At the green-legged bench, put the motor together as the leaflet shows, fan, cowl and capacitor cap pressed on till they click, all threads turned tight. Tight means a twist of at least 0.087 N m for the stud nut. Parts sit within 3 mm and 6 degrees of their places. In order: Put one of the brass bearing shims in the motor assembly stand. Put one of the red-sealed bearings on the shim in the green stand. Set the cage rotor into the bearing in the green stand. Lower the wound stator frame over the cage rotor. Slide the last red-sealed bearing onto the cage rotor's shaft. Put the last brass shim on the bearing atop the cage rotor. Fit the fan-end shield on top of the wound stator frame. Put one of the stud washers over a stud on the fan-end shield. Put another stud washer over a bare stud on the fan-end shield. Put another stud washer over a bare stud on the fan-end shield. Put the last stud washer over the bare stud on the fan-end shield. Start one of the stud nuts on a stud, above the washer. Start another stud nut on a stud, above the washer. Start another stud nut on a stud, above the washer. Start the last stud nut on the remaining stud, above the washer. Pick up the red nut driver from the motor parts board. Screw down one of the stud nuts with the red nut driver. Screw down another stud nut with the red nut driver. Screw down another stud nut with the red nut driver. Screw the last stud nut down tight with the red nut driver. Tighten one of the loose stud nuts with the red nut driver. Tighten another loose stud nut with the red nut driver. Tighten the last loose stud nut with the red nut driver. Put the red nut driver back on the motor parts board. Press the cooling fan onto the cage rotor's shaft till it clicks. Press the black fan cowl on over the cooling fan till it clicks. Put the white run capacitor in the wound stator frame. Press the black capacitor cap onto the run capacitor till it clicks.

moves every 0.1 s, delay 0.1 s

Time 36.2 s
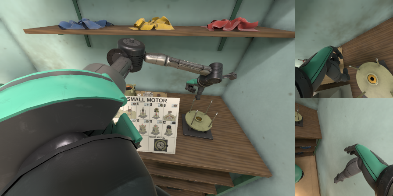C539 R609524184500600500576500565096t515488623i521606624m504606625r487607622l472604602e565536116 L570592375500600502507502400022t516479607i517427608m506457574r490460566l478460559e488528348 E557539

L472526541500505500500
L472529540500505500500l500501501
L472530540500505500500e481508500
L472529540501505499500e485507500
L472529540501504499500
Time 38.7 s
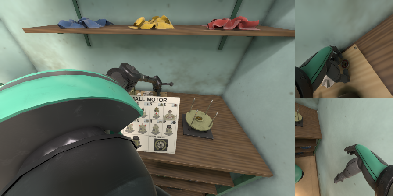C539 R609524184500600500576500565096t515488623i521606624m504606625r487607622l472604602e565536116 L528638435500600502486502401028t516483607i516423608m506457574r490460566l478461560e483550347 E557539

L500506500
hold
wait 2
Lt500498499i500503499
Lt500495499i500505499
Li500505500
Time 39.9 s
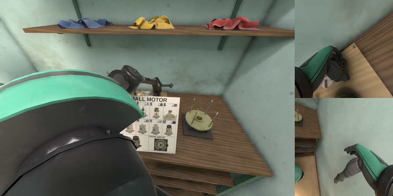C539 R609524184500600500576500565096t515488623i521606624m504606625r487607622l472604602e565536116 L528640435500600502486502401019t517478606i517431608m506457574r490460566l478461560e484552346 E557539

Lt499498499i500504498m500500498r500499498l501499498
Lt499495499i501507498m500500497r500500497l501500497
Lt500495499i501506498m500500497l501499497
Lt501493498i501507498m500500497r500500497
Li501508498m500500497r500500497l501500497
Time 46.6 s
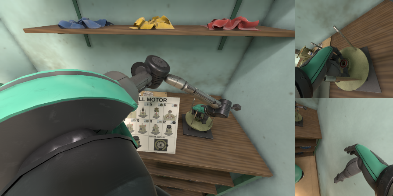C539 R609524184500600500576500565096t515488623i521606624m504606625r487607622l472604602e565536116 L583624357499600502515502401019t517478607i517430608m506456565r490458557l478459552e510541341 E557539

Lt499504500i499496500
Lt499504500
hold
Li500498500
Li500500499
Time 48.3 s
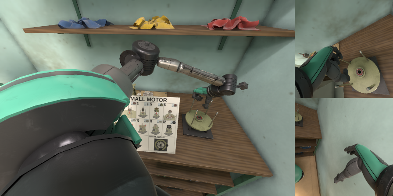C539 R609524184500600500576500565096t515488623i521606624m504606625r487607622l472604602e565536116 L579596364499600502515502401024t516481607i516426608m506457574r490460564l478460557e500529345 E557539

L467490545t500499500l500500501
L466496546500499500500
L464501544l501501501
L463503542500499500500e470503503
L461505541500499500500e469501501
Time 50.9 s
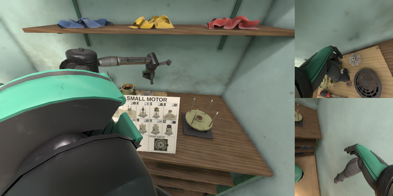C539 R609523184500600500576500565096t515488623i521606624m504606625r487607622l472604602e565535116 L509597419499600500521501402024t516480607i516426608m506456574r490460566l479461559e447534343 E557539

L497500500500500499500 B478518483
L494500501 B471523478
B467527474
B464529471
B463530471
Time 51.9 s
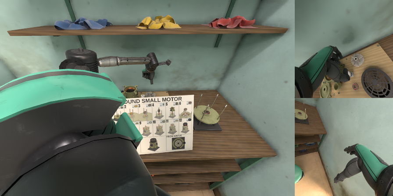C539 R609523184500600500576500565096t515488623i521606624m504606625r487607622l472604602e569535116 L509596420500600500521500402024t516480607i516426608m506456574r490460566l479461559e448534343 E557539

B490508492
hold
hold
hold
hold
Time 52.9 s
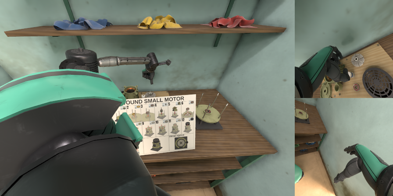C539 R609523184500600500576500565096t515488623i521606624m504606625r487607622l472604602e566535116 L509597420500600500521500402024t516480607i516426608m506456574r490460566l479461559e447534343 E557539

Lt501501501i500499502m500500501
Lt501506509i500492511m500499514
Lt501516516i503480517m499485536
Lt499527515i503473513m499453548
Lt501526508i505478505m501441537
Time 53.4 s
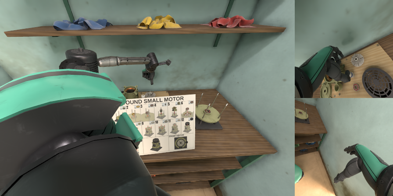C539 R609523184500600500576500565096t515488623i521606624m504606625r487607622l472604602e565535116 L509597420500600500521500402035t517486616i516416619m506456589r490460566l479461559e447534343 E557539

Lt498517501i506489500m501456515
Lm501475501
Lt498502499
Lt499500500m500499500
L495499501t500495501i500506501m500510500
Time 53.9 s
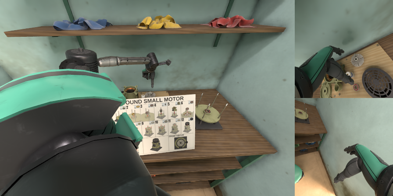C539 R609523184500600500576500565096t515488623i521606624m504606625r487607622l472604602e565535116 L509597420500600500521500402096t515511623i524394624m506394625r490460566l479461559e447534343 E557539

L487497503500499500500t500489501i500511501m500512500
L476495505500498500500t500486501i500512501m500512500
L467493507500497500500t500495500i500509500m500505500
L458491509500494500500t500495500i500504500m500503500
L451490511500491499500i500499500
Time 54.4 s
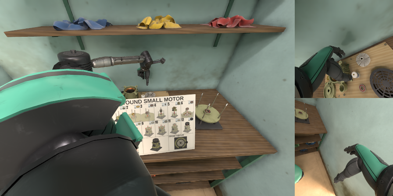C539 R609523184500600500576500565096t515488623i521606624m504606625r487607622l472604602e565535116 L500595421500600500523500403076t515499624i524407626m506409625r490460566l479461559e442535341 E557539

L447489512500488499500t500492500i500501500m500504500r500500499l500500499
L445489512501485499500t500498500i500500499m500501500r499500500l500500501
L445488512501483499500t500494500i500504500m500503500r500500499l500500499
L444489512501482499500t500502500i500501500m500499500r500500501l500500501
L444489512500482500500
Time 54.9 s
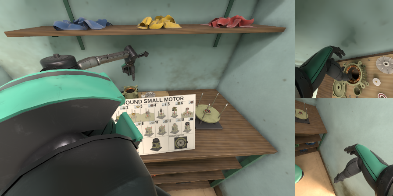C539 R609523184500600500576500565096t515488623i521606624m504606625r487607622l472604602e565535116 L474590427502600501544500410069t516494624i524410625m506411625r490460566l479461559e433537335 E557539

L444489513500482500500
L446489513501482500500e500503499
L447489512501482500500
L450491511501483499500r500500499
L455494510501485500500
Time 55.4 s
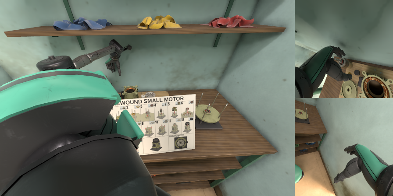C539 R609523184500600500576500565096t515488623i521606624m504606625r487607622l472604602e565535116 L445584433503600502570500429071t515496624i524410626m506410625r490460567l478461560e431537334 E557539

L462498508501488500500
L469501507501490500500
L475503506501492500500
L482503504501494501500
L487503502501496501500
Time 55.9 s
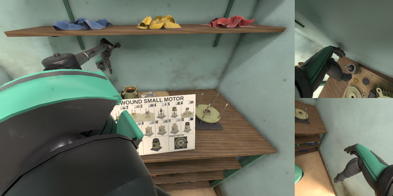C539 R609523184500600500576500565096t515488623i521606624m504606625r487607622l472604602e565535116 L426584437503600504584499446071t515496624i524410626m506410625r490460566l478461560e434536336 E557539

L492502502500497500500
L496500502
hold
hold
L500501499
L500505494
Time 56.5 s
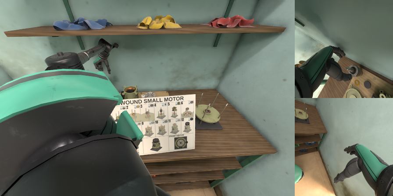C539 R609523184500600500576500565096t515488623i521606624m504606625r487607622l472604602e565535116 L423584438503600504586499449071t515496624i524410626m506410625r490460566l478461560e436536337 E557539

L500511490501500501500
L501521491
L500531496
L500536499
L500536500
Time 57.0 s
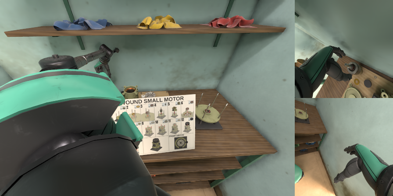C539 R609523184500600500576500565096t515488623i521606624m504606625r487607622l472604602e565535116 L423592435502600505586501449071t515496624i524410626m506410625r490460566l478461560e432537335 E557539

L501531500
L500525499
L500518499
L500513499
L501508500
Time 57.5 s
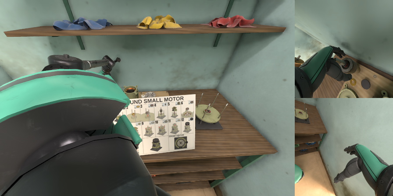C539 R609523184500600500576500565096t515488623i521606624m504606625r487607622l472604602e565535116 L423607435502600505586501449071t515496624i524410626m506410625r490460566l478461560e435537336 E557539

L500505500
L500503500
hold
hold
L500499500
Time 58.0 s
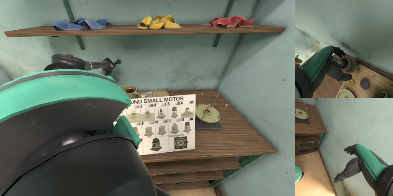C539 R609523184500600500576500565096t515488623i521606624m504606625r487607622l472604602e565535116 L423610435502600505586501448071t515496624i524410626m506410625r490460566l478461560e436537337 E557539

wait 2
Lt500495500i500504500m500505500
hold
Li500504500m500505500
Lt500496500i500504500m500505500
Lt499496500i500504500m500505500
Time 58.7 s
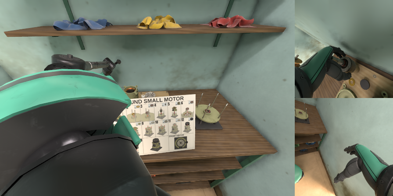C539 R609523184500600500576500565096t515488623i521606624m504606625r487607622l472604602e565535116 L423610435502600505586501449062t516492624i524414626m506415625r490460566l478461560e436537337 E557539

Lt499496500i500505500m500505500
Lt500496500i500505500m501505500
Lt500496500i500505500m501500500
Lt501492499m500504499
Lt502474495i499512498m499513496r500500498l500500498
Lt504458487i498521496m499522493r500500497l501500497
Lt504454485i498524495m500524493
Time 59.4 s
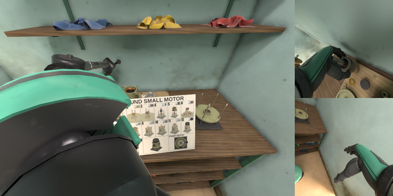C539 R609523184500600500576500565096t515488623i521606624m504606625r487607622l472604602e565535116 L423610435502600505586501449051t515486624i524420625m506420625r490460565l478461559e436537337 E557539

Lt504453483i497526494m500525492r500500497l501499497
Lr500500497
Ll500500498
Lt505453483m500525492r500500497l500500498
hold
L500496500r500499497l500499498
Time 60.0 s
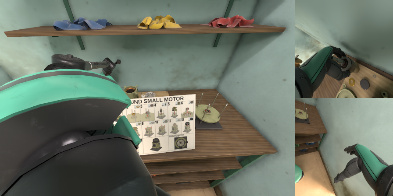C539 R609523184500600500576500565096t515488623i521606624m504606625r487607622l472604602e565535116 L423610435502600505586501449050t515485624i524420625m506420625r490460560l479460555e436537337 E557539

L500490500
L500479501
L501466500t505453482r500499498l500499498
L503456496e489502492
L506444491e485503489
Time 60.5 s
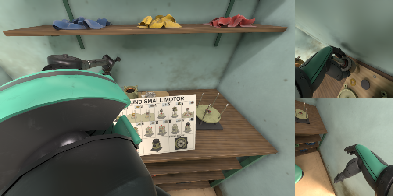C539 R609523184500600500576500565096t515488623i521606624m504606625r487607622l472604602e566535115 L423604434502600505586500449050t515485625i524421625m506421625r490459557l478459552e434537335 E557539

L514450480r499498499e480505484
L525466466500501500500
L534483455500502500500
L538489451500503500500
L538491451500504500500
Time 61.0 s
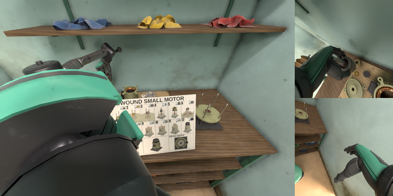C539 R609523184500600500576500565096t515488623i521606624m504606625r487607622l472604602e566535115 L430587425502600505586501448050t515485624i524421625m506421625r490457556l478458551e423540326 E557539

L538492451499505500500e486507481
L540492454499505499500
L544492457499506499500
L549492464499508500500
L553492471499509500500
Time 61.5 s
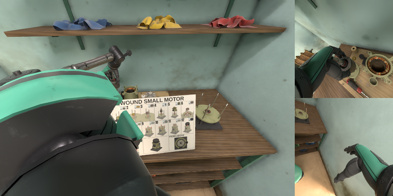C539 R609523184500600500576500565096t515488623i521606624m504606625r487607622l472604602e565535115 L449585402502600505582501442050t515485624i524421625m506421625r490457556l478458551e416542316 E557539

L557492479499510499500e512498517
L559492484499510499500e519498524
L560492488500510499500
L559492488500509500500
L559492489499509500500
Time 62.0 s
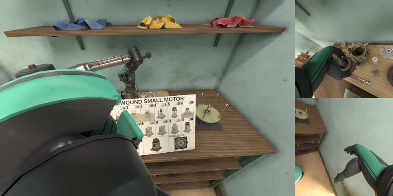C539 R609523184500600500576500565096t515488623i521606624m504606625r487607622l472604602e565535115 L479583390503600504570501429050t515485624i524421625m506421625r490457556l478458551e423540325 E557539

L558491489499510500500
L558492489500510500500
L558492488500509499500
L558492489500509499500
L558491489500510499500
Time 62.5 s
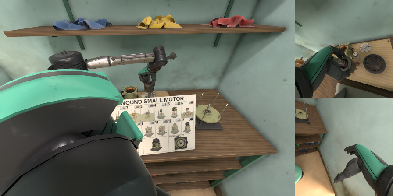C539 R609523184500600500576500565096t515488623i521606624m504606625r487607622l472604602e565535115 L509581385504600503558500418050t515485624i524421625m506421625r490457556l478458551e440534339 E557539

L558491489500510500500
L558491489500509500500e547488514
L557491489500509500500e548488511
L557491489500509499500e548489507
L557492489500510499500e548491504
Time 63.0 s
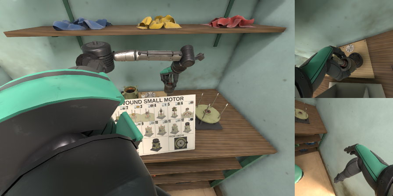C539 R609524184500600500576500565096t515488623i521606624m504606625r487607622l472604602e565535115 L539579380504600502544500410050t515485624i524421625m506421625r490457556l478458551e463529348 E557539

L557493490501510499500e548493501
Re501500500 L558493490501510499500e548491497
L558494489501509499500
L557497489500509500500
L556497489500509499500
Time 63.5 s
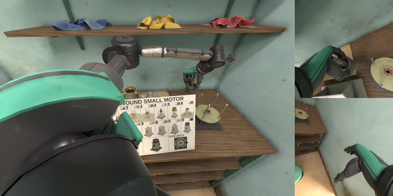C539 R609524184500600500576500565096t515488623i521606624m504606625r487607622l472604602e565536115 L566578376504600501529500404050t515485624i524421625m506421625r490457556l478458551e488526347 E557539

L551503491501508499500
L543510492501507499500
L534514494501506499500
L526515495500505499500e523506489
L519513497500503499500e518504491
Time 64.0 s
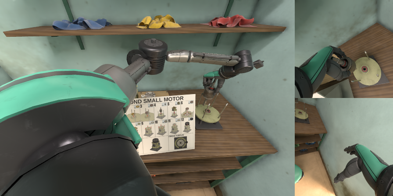C539 R609523184500600500576500565096t515488623i521606624m504606625r487607622l472604602e565535115 L593582371504600500514499401050t515485624i524421625m506421625r490457556l478458551e509528341 E557539

L513509498501502499500
L508506498
L505502498501501500500
L503498499
hold
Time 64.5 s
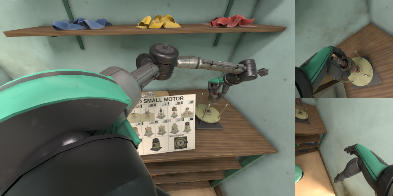C539 R609523184500600500576500565096t515488623i521606624m504606625r487607622l472604602e565535115 L601589370504600500511500401050t515485624i524421625m506421625r490457556l478458551e516530337 E557539

hold
hold
hold
hold
L498494499
hold
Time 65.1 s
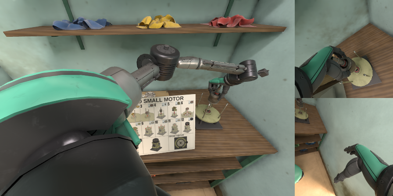C539 R609523184500600500576500565096t515488623i521606624m504606625r487607622l472604602e565535115 L601589370504600500510500401050t515485624i524421625m506421625r490457556l478458551e516531336 E557539

L498494499
hold
hold
L499495498
L499497498500501499500
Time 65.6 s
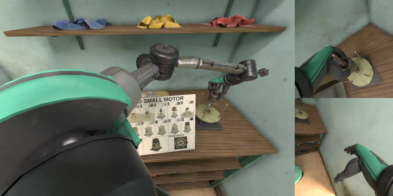C539 R609523184500600500576500565096t515488623i521606624m504606625r487607622l472604602e565535115 L601589370504600500510500401050t515485624i524421625m506421625r490457556l478458551e516530337 E557539

L498499497
L498501498500500499500
L498501498
L499501499
L499501498t503453482m500525492
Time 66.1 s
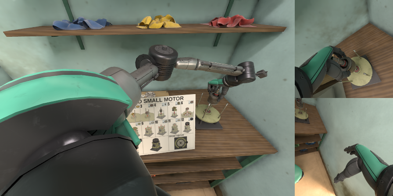C539 R609523184500600500576500565096t515488623i521606624m504606625r487607622l472604602e565535115 L601591370506600500510500401050t515485624i524421625m506421625r490457556l478458551e515531337 E557539

L499502499
L499501499
L499501499
L499501498
L499501499
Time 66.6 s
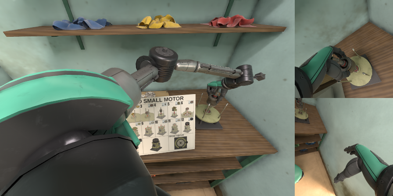C539 R609523184500600500576500565096t515488623i521606624m504606625r487607622l472604602e565535115 L601594370505600500510500401050t514485624i524421625m506420625r490457556l478458551e515533337 E557539

L499501499
L499501499
L499502498
L499501499t506453482
L499501499
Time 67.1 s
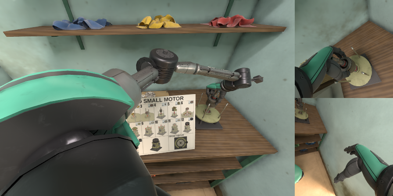C539 R609523184500600500576500565096t515488623i521606624m504606625r487607622l472604602e565535115 L601597370505600500510500401050t514485624i524421625m506420625r490457556l478458551e516534337 E557539

L499501499
L499501499
L499501499
L499501499
L499502498
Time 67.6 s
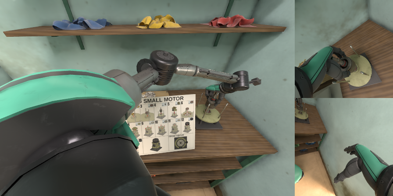C539 R609523184500600500576500565096t515488623i521606624m504606625r487607622l472604602e565535115 L601600370505600500510500401050t514485624i524421625m506420625r490457556l478458551e516535337 E557539

L499501499
L499501499
L499501499
L499501498
L500501499
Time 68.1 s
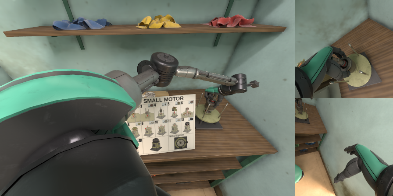C539 R609523184500600500576500565096t515488623i521606624m504606625r487607622l472604602e565535115 L600603370505600500510500401050t514485624i524421625m506420625r490457556l478458551e516537337 E557539

L500501499
L499501499
L499501499e500499500
L499501499e503498499
L499501499
